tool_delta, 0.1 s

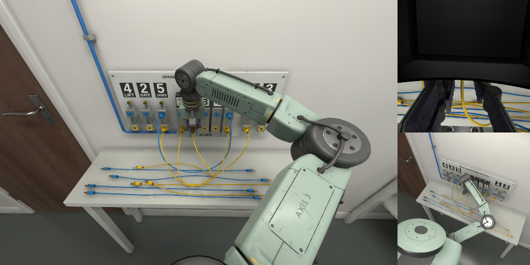R -22 375 492, 1 98 21, 100 -1 3, 23. Base. Head 0 38. Camera 561, 0 61 79, 100 0 0

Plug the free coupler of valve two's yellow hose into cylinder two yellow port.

R492494478501500495500 B500500500
